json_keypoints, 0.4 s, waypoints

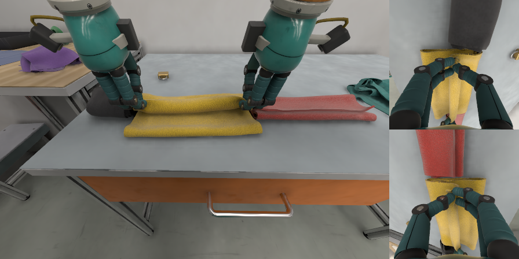R 433 -113 211, 30 1 -96, -96 -1 -30, 0, tips 0 -7 142, 12 5 144, -12 8 145. L 429 119 214, 30 0 -96, 95 1 30, 0, tips 0 5 145, 12 -7 146, -12 -7 146. Base. Head 0 43. Camera 188 0 351, 73 0 -68, 0 -100 0
{"right": {"points": [397.1, -113.8, 326.1, 442.1, -112.9, 214.4, 423.0, -113.0, 208.5], "thumb": [0.0, -6.6, 142.2], "index": [11.5, 5.1, 143.8], "middle": [-11.5, 8.4, 144.6]}, "left": {"points": [393.9, 119.3, 328.4, 439.0, 119.1, 216.8, 419.9, 118.9, 210.8], "thumb": [0.0, 5.3, 144.8], "index": [11.5, -6.6, 145.8], "middle": [-11.5, -6.8, 145.5]}, "base": [0.0, 0.0, 0.000], "head": [-0.001, 0.749]}

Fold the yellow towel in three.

{"right": {"points": [391.3, -114.7, 318.2, 438.0, -112.9, 207.2, 419.0, -113.0, 201.0], "thumb": [0.0, 12.5, 131.0], "index": [11.5, -8.5, 137.0], "middle": [-11.5, -8.0, 137.5]}, "left": {"points": [386.3, 120.5, 320.4, 434.2, 120.3, 209.9, 415.3, 120.1, 203.5], "thumb": [0.0, -19.6, 129.0], "index": [11.5, 13.0, 135.6], "middle": [-11.5, 11.9, 135.8]}, "base": [0.0, -0.2, 0.000], "head": [-0.001, 0.747]}
